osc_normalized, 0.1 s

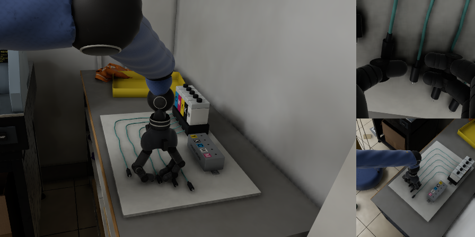R 830 67 15, 0 -6 -100, 99 12 -1, 22, tips 0 -23 158, 15 22 160, -15 22 160. Base. Camera 599 -710 620, 31 85 -44, 95 -31 7

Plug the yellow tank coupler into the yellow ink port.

[-0.001, 0.001, -0.003, 0.000, 0.000, 0.000, 0.84, 0.000, 0.000, 0.000, 0.000, 0.000, 0.000, 0.000, 0.000, 0.000, 0.000, 0.000, 0.000]
